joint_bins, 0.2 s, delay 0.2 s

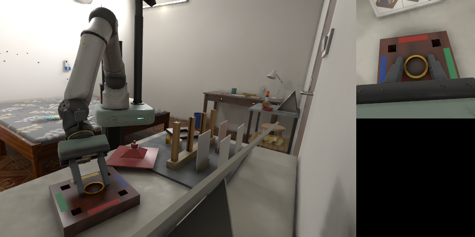R joints 14 49 -8 98 -67 -32 -135, 708 -144 44, 73 18 -66, 24 -97 0, 47. Torso joints 463. Base. Camera 1138 -149 320, -87 44 -25, 43 90 7

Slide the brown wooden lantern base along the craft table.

131 130 128 123 109 117 132 81 128 128 128 128
